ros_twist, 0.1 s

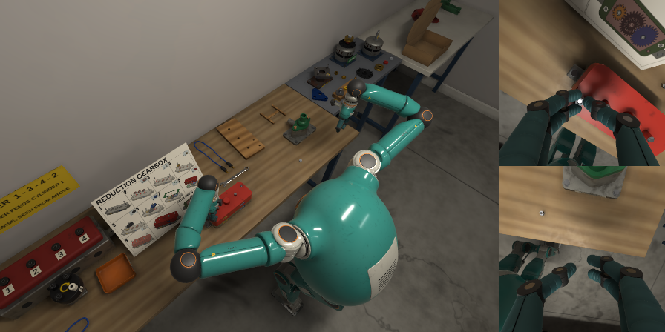R 302 -400 203, 0 1 -100, 23 -97 -1, 16, tips 0 -17 145, 12 16 147, -12 16 146. L 404 293 83, -1 -1 -100, 58 -82 0, 1, tips 0 10 145, 12 -8 146, -12 -7 146. Base. Camera -86 577 1195, 42 -41 -81, -68 -73 2

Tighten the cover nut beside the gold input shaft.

right_twist: {linear: {x: 0.000, y: 0.000, z: 0.000}, angular: {x: 0.00, y: 0.00, z: 0.00}}
right_gripper: {position: 0.016}
right_thumb: {thumb_x: 0.000, thumb_y: 0.000, thumb_z: 0.000}
right_index: {index_x: 0.000, index_y: 0.000, index_z: 0.000}
right_middle: {middle_x: 0.000, middle_y: 0.000, middle_z: 0.000}
left_twist: {linear: {x: -0.006, y: 0.010, z: -0.001}, angular: {x: 0.02, y: 0.00, z: -2.11}}
left_gripper: {position: 0.000}
left_thumb: {thumb_x: 0.000, thumb_y: 0.000, thumb_z: 0.000}
left_index: {index_x: 0.000, index_y: 0.000, index_z: 0.000}
left_middle: {middle_x: 0.000, middle_y: 0.000, middle_z: 0.000}
cmd_vel: {linear: {x: 0.000, y: 0.000}, angular: {z: 0.00}}
